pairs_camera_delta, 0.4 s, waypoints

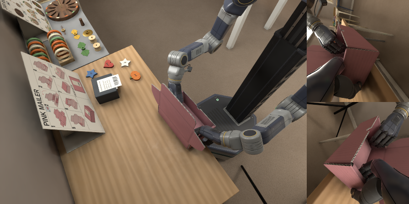R 70 21 898, -49 56 66, 49 81 -32, 22, tips 16 31 123, 21 68 124, 4 67 124, -12 67 121, -28 70 109. L 193 183 813, -51 64 58, 48 77 -43, 4, tips 13 -44 122, 21 -63 124, 5 -63 124, -13 -62 121, -27 -64 109. Base. Camera 832, -5 -48 -87

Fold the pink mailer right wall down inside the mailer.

R: position x=-4 y=-5 z=-1 rotation rx=-2.2 ry=+0.5 rz=-1.9 grip=-22 thumb thumb_x=+2 thumb_y=+24 thumb_z=-8 index index_x=-1 index_y=-17 index_z=-4 middle middle_x=+1 middle_y=-14 middle_z=-4 ring ring_x=+0 ring_y=-7 ring_z=+0 little little_x=+0 little_y=-7 little_z=+0 | L: position x=+0 y=+3 z=+8 rotation rx=-0.9 ry=-0.1 rz=+0.1 grip=-4 thumb thumb_x=+5 thumb_y=-22 thumb_z=-12 index index_x=+0 index_y=+11 index_z=-4 middle middle_x=+0 middle_y=+5 middle_z=-2 ring ring_x=+0 ring_y=+3 ring_z=-1 little little_x=+0 little_y=+0 little_z=+0 | base forward=+0 left=+0 turn_left=+0.0
